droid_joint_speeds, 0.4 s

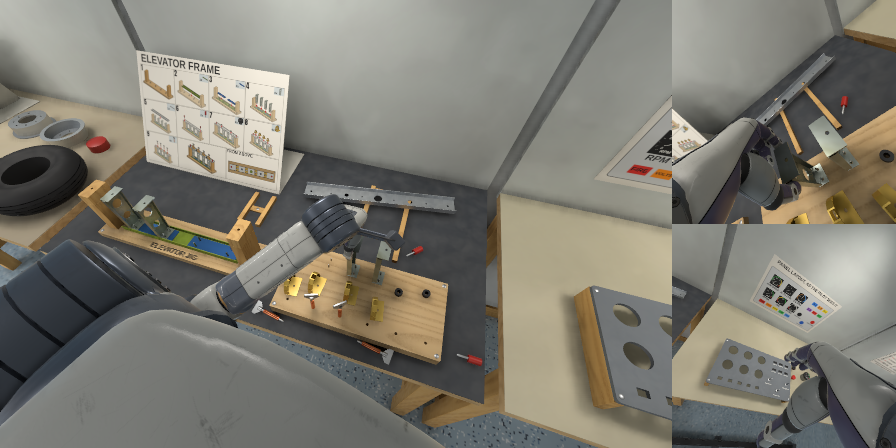R joints 117 89 -67 107 -86 102 -161, 392 -470 556, 0 0 -100, 100 0 0, 96, tips 15 -12 123, 21 106 124, 4 106 125, -13 107 122, -28 104 102. L joints 3 24 -18 131 0 -96 41, 445 220 145, 0 0 -100, -96 -28 0, 27, tips 15 -17 124, 15 -75 125, 6 -44 70, -10 -40 62, -21 -40 56. Torso joints 855. Base. Camera 112 42 699, 51 34 -79, 56 -83 0

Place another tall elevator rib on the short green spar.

[0.00, 0.00, 0.00, 0.00, 0.00, 0.00, 0.00, 0.00, 0.000, 0.000, 0.000, 0.000, 0.000, 0.000, 0.000, 0.000, 0.000, 0.000, 0.000, 0.000, 0.000, 0.000, 0.000, 0.01, 0.00, 0.00, 0.01, 0.00, -0.02, 0.00, 0.87, 0.000, 0.000, 0.000, 0.000, 0.000, 0.000, 0.000, 0.000, -0.007, 0.000, 0.000, -0.006, -0.002, -0.004, -0.006, 0.000, 0.000, 0.000, 0.000]
